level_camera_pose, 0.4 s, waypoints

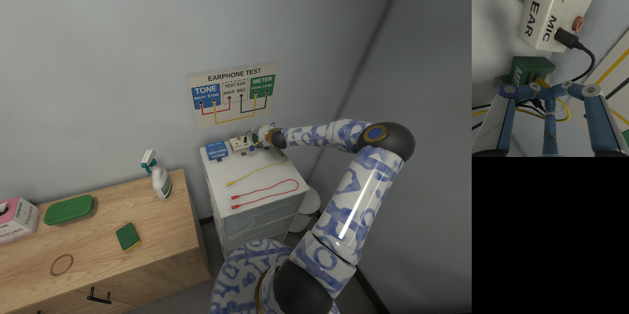R 119 621 710, -17 59 79, -10 -80 59, 1, tips 0 -6 130, 8 4 134, -9 4 134. Base. Head -9 48. Camera 693, 0 74 67, 100 0 0
R530655428483559579490420559001t500500500i500500500m500500500 B500500500 E500500

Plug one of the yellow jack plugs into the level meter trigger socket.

R529660428482560578490420559000t500507496i483491486m517491486 E499500
